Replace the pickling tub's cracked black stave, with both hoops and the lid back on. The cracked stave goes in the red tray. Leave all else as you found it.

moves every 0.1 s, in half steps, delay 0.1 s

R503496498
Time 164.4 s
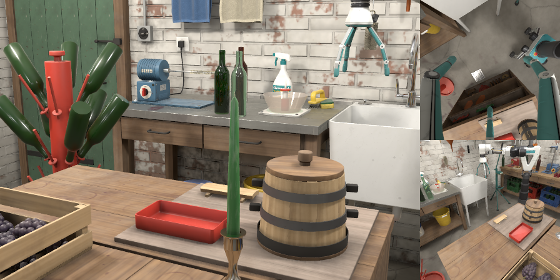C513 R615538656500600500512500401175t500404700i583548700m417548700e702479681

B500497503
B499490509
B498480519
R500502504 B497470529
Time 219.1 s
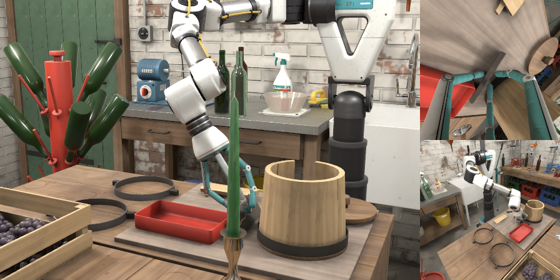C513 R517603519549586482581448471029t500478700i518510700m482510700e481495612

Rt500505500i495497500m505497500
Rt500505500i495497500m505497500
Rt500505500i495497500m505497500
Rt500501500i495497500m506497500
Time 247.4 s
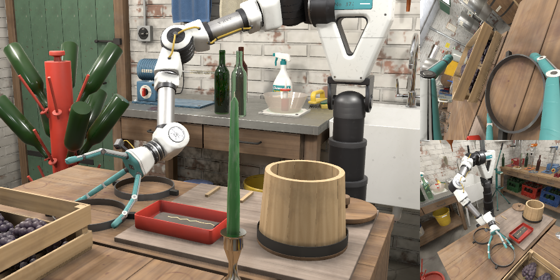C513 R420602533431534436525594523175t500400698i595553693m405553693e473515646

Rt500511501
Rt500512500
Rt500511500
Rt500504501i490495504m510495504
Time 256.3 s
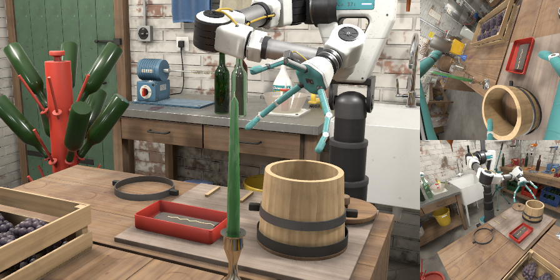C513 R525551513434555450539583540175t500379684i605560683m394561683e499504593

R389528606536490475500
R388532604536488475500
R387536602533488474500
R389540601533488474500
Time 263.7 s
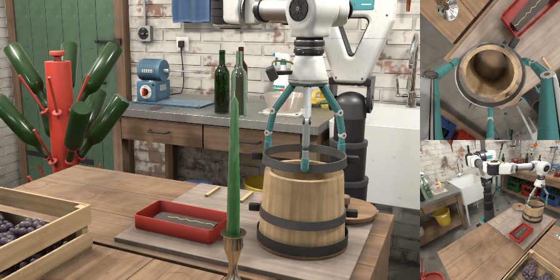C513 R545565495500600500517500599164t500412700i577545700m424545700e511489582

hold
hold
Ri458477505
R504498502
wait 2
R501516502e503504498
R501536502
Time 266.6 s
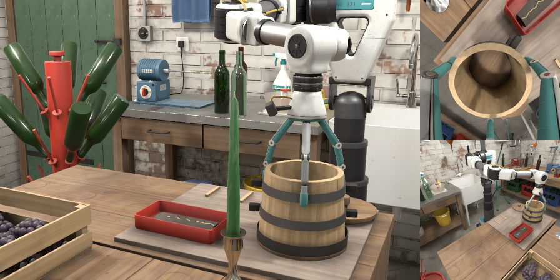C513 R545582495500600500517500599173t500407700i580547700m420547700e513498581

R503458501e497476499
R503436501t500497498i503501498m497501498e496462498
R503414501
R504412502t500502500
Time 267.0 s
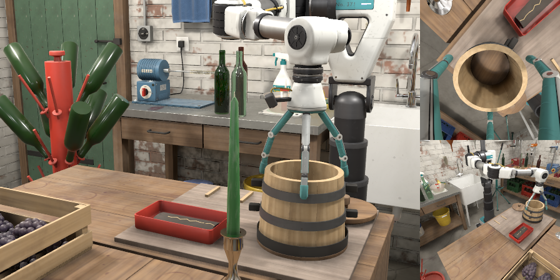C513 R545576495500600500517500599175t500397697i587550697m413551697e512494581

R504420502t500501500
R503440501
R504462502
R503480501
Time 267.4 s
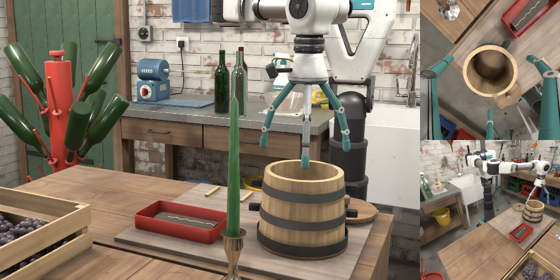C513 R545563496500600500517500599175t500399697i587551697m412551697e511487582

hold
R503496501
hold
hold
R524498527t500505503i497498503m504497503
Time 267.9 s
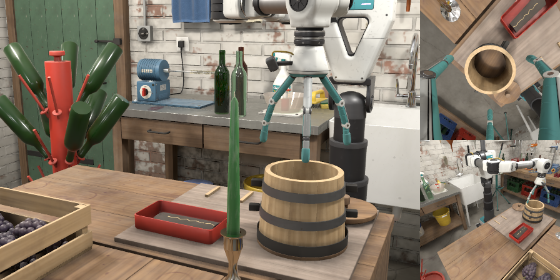C513 R545560495500600500517500599175t500399697i587551697m412551697e511486581

R549500554t500510503i492495503m509495503
R576502589t500511502i491494502m510494502e462500526
R592502607t500511501i491494501m509495501e466498524
R601502618t500512500i490494500m510494500e472498520
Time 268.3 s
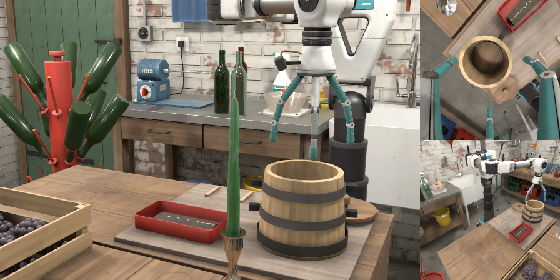C513 R552561503500600499517501599171t500408700i580546699m421546700e507487584

R603504617t500512500i489494500m510494500e481504515
R594512606t500511500i490495500m510494500
R580522589t500511500i490495500m510495500
R558530565t500511500i490494500m510494500
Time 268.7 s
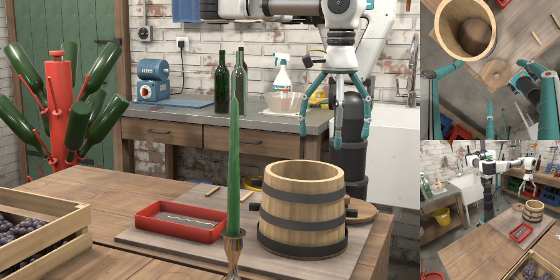C513 R569562523499600499517501599141t500423700i567538700m433538700e503487587

R540530544t500511500i490494500m510494500
R522524524t500511500i490494500m510494500
R513514513t500511500i490494500m510494500
Rt500511500i490494500m510494500
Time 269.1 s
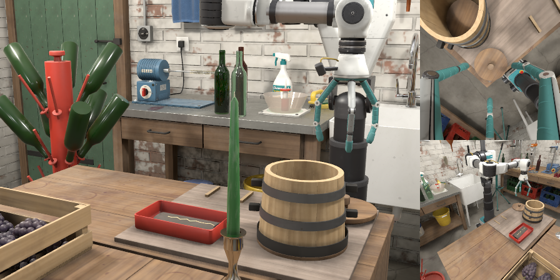C513 R577567533500600499517501599113t500438700i555532700m445531700e503490587

Rt500511500i490494500m510494500
Rt500512500i490494500m510494500
Rt500512500i490494500m510494500
Rt500512500i490494500m511494500
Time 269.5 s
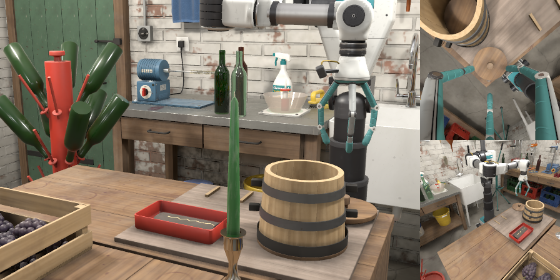C513 R577568533500600500517500599083t500453700i542524700m458524700e503491587

Rt500512500i489494500m511494500
Rt500506500i490494500m510495500
Rt500506500i495498500m505497500
R502498499t500502500m501499500
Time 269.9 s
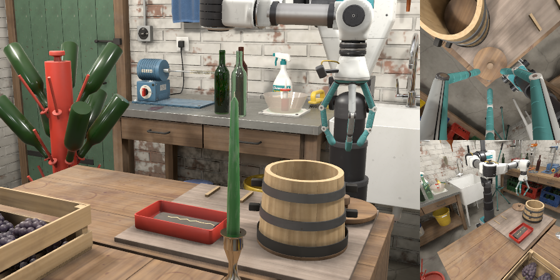C513 R577568533500600500517500599054t500467700i529517700m471517700e503491587

Rt500510498i491495498m509495498
Rt500501500i498499500m501499500
hold
hold
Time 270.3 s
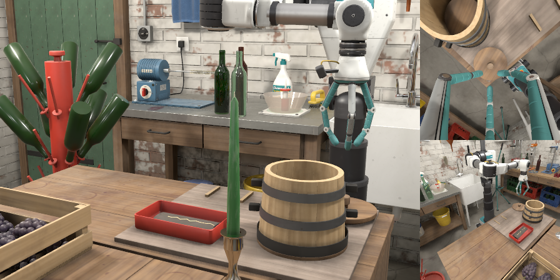C513 R577568533500600500517500599039t500474699i522513699m478513699e503491587

Rt500499500m499501500
R503514501
R504540502
R504568502
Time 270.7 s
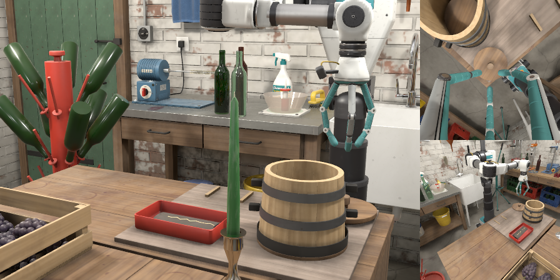C513 R577569533500600500517500599046t500471700i525515700m475515699e503491587

R504586502
R504594502
R504596502e510546501
R504594502e509546504
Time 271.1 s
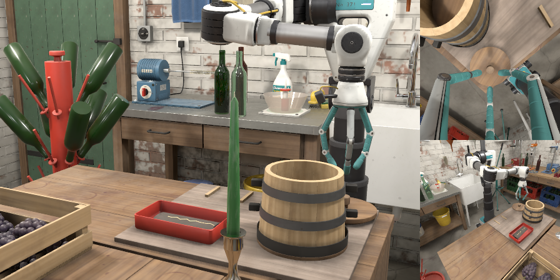C513 R577584533500600500517500599046t500471700i525515700m475515699e504499587

R504592502
R504584502
R503570501
R503546501
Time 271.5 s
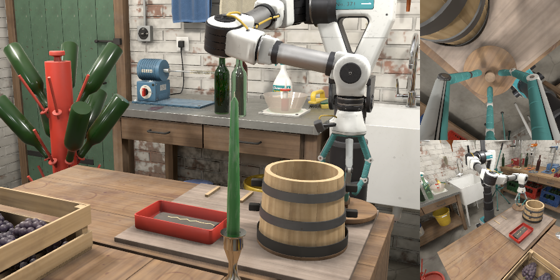C513 R578600533500600500517500599046t500471700i525515700m475515699e506507588

R501524502
hold
hold
R503498501
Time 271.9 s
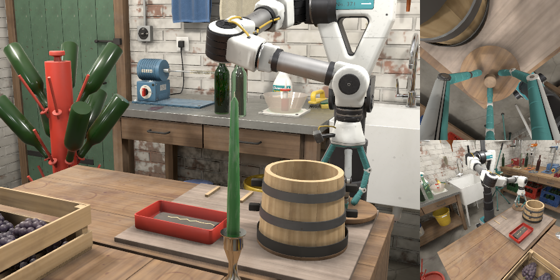C513 R577605533500600500517500599046t500471700i525515700m475515699e507511588

hold
Rt500506500i495497500m505497500
Rt500512500i490494500m510494500
Rt500512500i490494500m510494500
Rt500512500i490494500m510494500
Rt500503498i496497498m504497498
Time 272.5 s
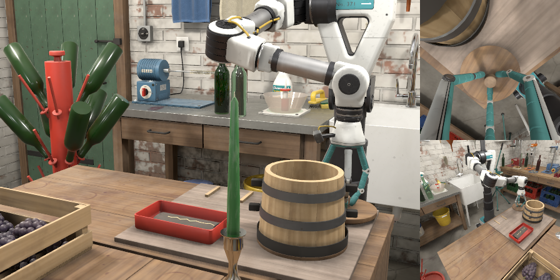C513 R577605533500600500517500599027t500481700i517510700m483510700e507511588

Rt500510496i486492494m514492494
Rt500517492i477487489m523487489
Rt500519493i476486489m524487489
R503478501
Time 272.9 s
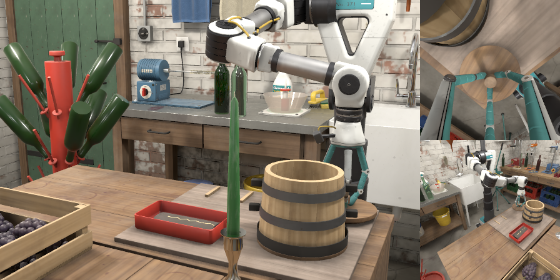C513 R577605533500600500517500599021t500484698i515509699m485508699e507511588

R503446501t500517494
R503406501
R503370501
R503348501
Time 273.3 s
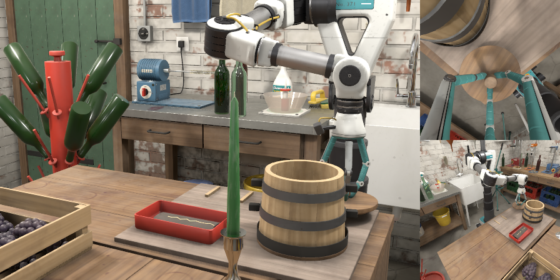C513 R577598533500600500517500599020t500485698i514509699m485508698e506507588

R503338501e487410494
R495346492e489414498
R478362473e491422501
R453398445e497444499
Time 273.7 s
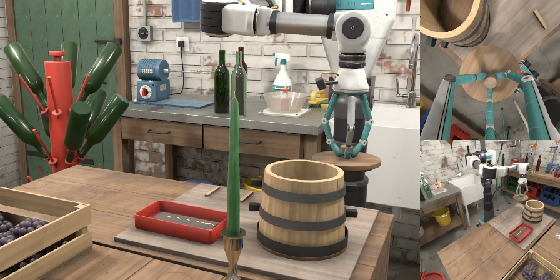C513 R577571533500600499517501599020t500485698i514509699m485508698e503492587

R426444414e502470496
R408480393e509490492
R400498384e516498488
R403500384
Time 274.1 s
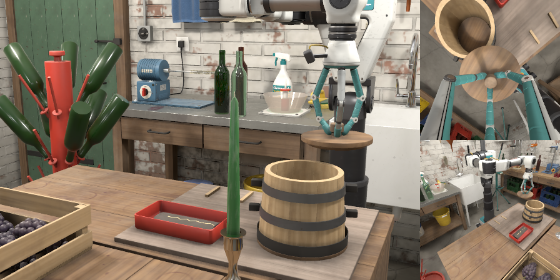C513 R566559520500600500517500599020t500485698i514509699m485508698e503485587

R409502394
R426510414
R448526441
R474538467
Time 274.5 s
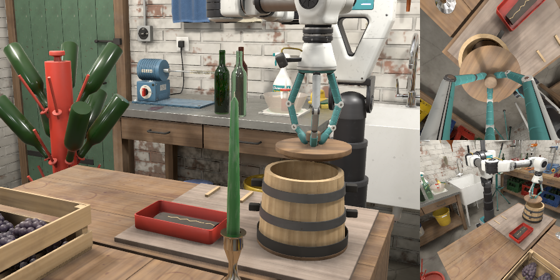C513 R549559500501600501517499599020t500485698i514509699m485508698e509486583

R489540486
R498534497
R503530501
R504520502
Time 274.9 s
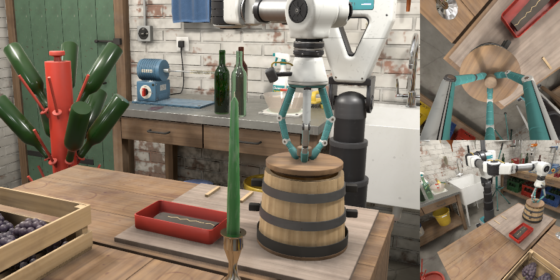C513 R545566496500600500517500599020t500485698i514509699m485508698e511490581

hold
R504508502
Rm523489491
hold
hold
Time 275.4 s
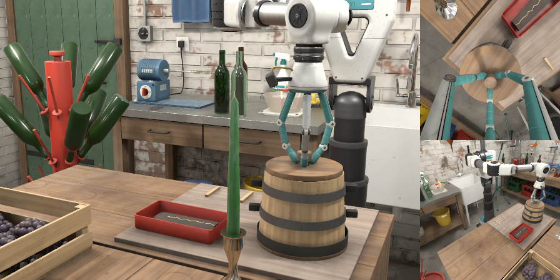C513 R545568496500600500517500599020t500484698i514508698m486508698e511491581

Rt500508497i488493496m512494496
R503506501t500499500i500500501m500500501
Ri501500500m499500500
R503504501t500499500i501501500m498501500
R504502502t500498500i502501500m498501500
R504500502t500497500i502501500m497501500
R504496502t500489501i509505501m491505501
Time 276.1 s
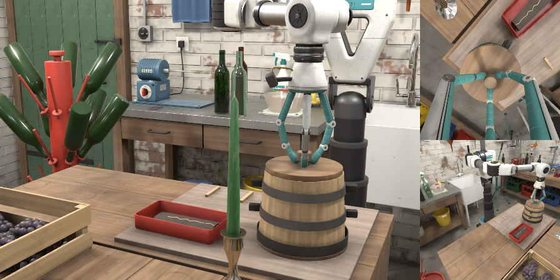C513 R545568495500600500517500599023t500483698i516509698m484509698e511491581

R504486502t500480501i517510501m483510501
R504456502t500473501i524514501m477514501e501474497
R503424508t500484501i515509501m486509501e494456502
R509402540t500496501i505503501m495503501e470444519
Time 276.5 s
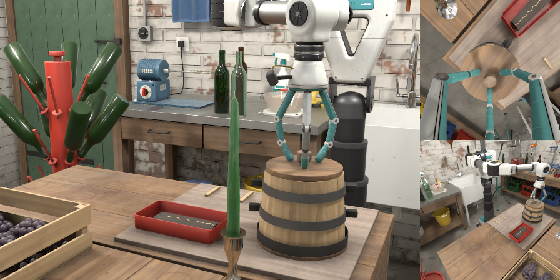C513 R545566496500600500517500599061t500462699i532518699m468518699e511490581

R513400580t500503500i498499500m502499500
R515416621t500503500i497498500
R517438643
R518456645
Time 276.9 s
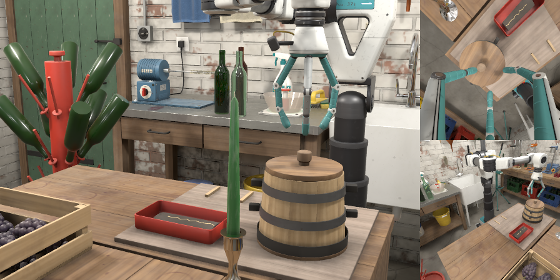C513 R547549506500600499517501599071t500458700i537521699m464521699e502480588

R519466630e439480565
R516474604
R515482576
R512490545
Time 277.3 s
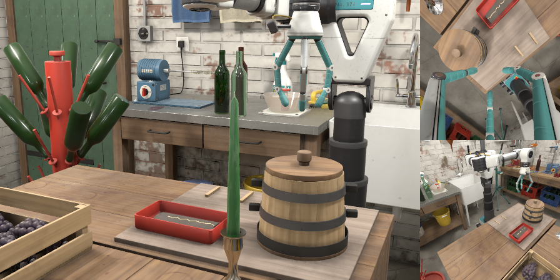C513 R549543530500600498517502599070t500458700i536521699m464521699e490477600

R508494521
hold
hold
R503498501
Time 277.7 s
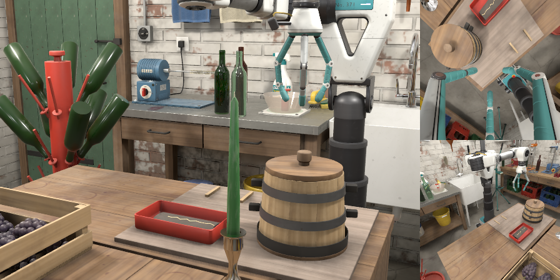C513 R550542535500600499517501599070t500458700i536521699m464521699e488476602

hold
hold
hold
hold
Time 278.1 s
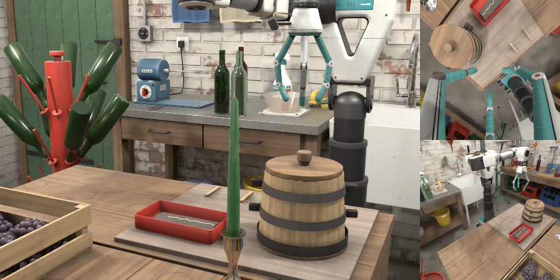C513 R550542535500600500517500599070t500458700i536521699m464521699e488476602

hold
hold
hold
hold
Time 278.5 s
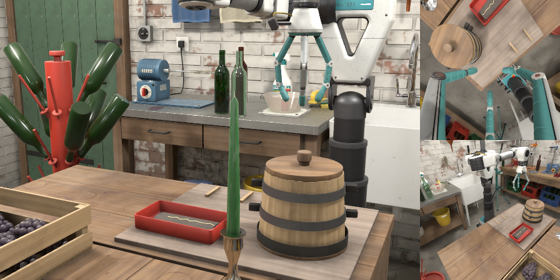C513 R550542535500600500517500599070t500458700i536521699m464521699e488476602

done
